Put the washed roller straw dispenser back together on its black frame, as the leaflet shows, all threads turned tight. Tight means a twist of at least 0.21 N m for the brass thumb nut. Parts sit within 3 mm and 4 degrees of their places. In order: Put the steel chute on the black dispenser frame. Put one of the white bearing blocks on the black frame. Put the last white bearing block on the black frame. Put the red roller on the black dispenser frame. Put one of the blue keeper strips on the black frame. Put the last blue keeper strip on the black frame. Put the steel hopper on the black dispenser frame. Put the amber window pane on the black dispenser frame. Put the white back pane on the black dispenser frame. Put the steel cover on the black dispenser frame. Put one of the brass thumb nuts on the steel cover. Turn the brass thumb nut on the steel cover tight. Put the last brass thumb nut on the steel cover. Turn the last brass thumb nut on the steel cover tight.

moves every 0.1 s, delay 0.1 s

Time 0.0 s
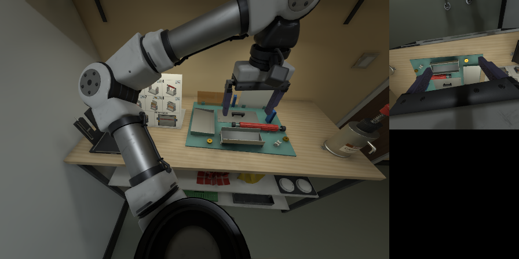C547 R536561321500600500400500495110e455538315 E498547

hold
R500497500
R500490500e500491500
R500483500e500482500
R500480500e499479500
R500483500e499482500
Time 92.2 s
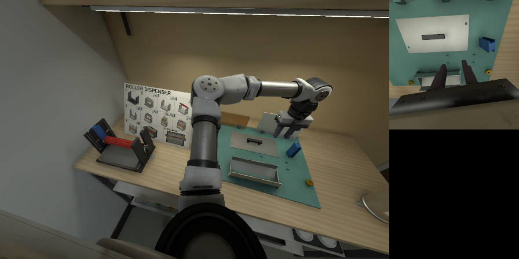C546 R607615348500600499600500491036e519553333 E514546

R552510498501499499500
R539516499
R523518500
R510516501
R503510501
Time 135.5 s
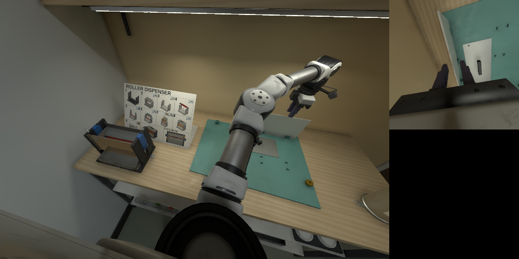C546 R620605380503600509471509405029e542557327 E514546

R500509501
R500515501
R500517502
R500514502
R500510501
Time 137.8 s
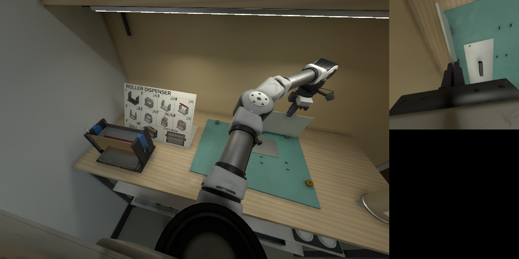C546 R620605381503600509471510405003e543557327 E514546

R500494500
hold
hold
R499492499
R496485497
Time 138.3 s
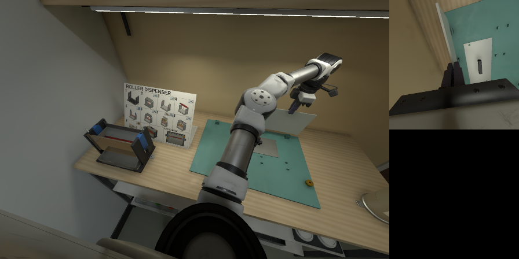C546 R619603380503600509471509405003e543556326 E514546

R485482492
R472484485
R457488478
R447493472
R441496471
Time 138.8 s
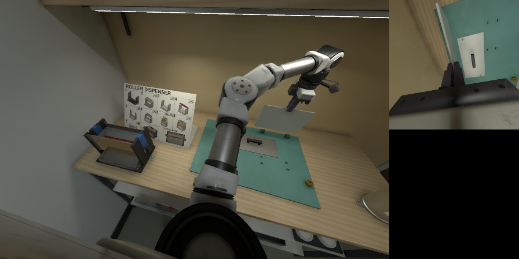C546 R602596371503599510471510405003e518548332 E514546

R440497472e432495502
R440497474498499501500e435503499
R439497477e438503494
R438497479
R437497479
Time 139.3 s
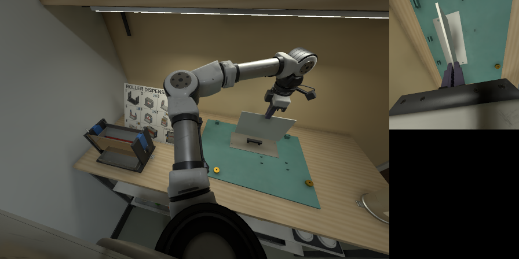C546 R570595357503600508472509404003e482547329 E514546

R437496481498499501500
R437496484
R436494486498499501500
R436490488498499501500
R438482490498499501500e455499463
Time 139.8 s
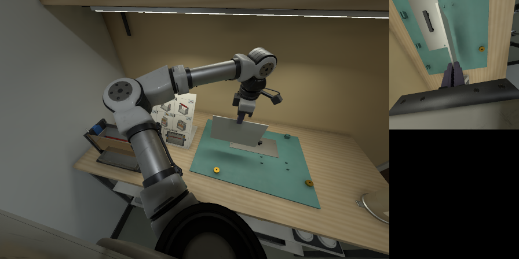C546 R536591348502600506474506404003e452548314 E514546

R440476493498500500500e461494460
R441473495498500500500
R441472496498499501500
R441472498498499501500
R441472501e480498467
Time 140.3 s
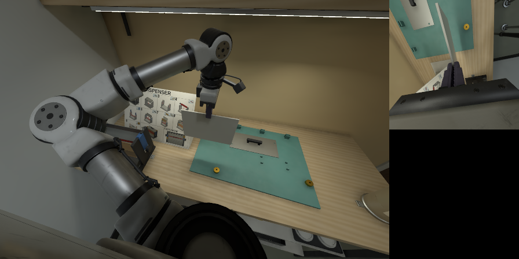C546 R507579345501600503474503403003e434547294 E514546

R440473503499499501500e484492466
R440474504498499501500e489482463
R439477506e492485468
R438480508e493496478
R437485510e494501486
